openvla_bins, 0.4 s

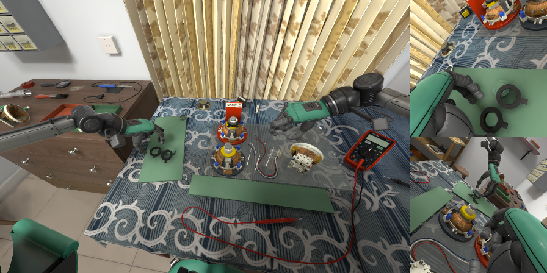R 233 3 479, -28 64 71, -96 -22 -19, 22, tips 17 21 106, 17 73 108, 6 44 74, -10 40 66, -22 39 59. L -191 34 560, 8 67 74, -69 57 -44, 54, tips 15 -12 124, 24 -81 125, 6 -81 126, -10 -40 66, -22 -39 59. Base. Head 18 36. Camera 474, -6 -68 -73

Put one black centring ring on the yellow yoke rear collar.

128 128 128 128 128 128 59 128 128 128 128 128 128 128 128 128 128 128 128 128 128 128 129 131 131 128 128 128 142 128 128 128 128 128 128 128 128 128 128 128 128 128 128 128 128 128 128 128 128
